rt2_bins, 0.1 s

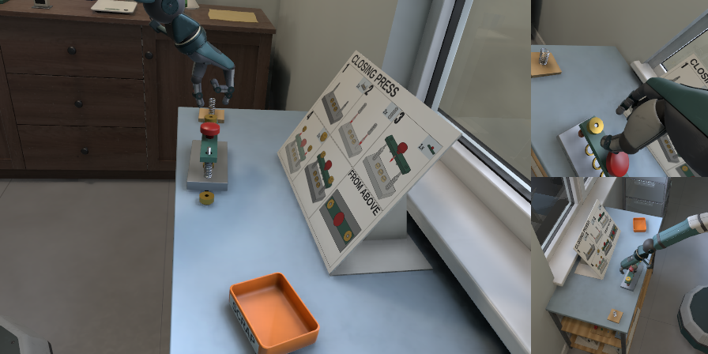R 691 -16 140, -1 0 -100, 100 -4 -1, 28, tips 15 17 125, 15 76 126, 7 44 74. Camera 287 -837 502, 49 71 -51, 85 -51 10

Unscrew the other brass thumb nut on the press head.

0 128 129 128 128 129 130 181 128 128 128 128 128 128 128 128 128
